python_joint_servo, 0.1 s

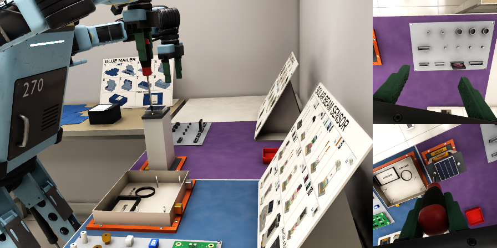R joints 125 9 -81 92 -75 101 -85, 419 21 350, 2 0 -100, 17 99 0, 29. L joints 117 67 -90 118 95 -95 36, 416 330 239, 1 1 -100, 26 97 1, 75. Torso joints 460. Base. Camera 723 -927 428, -21 94 -28, 98 19 -9
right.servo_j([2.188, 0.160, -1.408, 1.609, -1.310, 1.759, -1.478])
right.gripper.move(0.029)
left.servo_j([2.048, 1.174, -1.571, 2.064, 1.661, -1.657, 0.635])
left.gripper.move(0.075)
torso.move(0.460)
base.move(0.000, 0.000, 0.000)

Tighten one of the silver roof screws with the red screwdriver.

right.servo_j([2.177, 0.165, -1.397, 1.619, -1.321, 1.756, -1.936])
right.gripper.move(0.000)
left.servo_j([2.049, 1.174, -1.571, 2.065, 1.662, -1.658, 0.636])
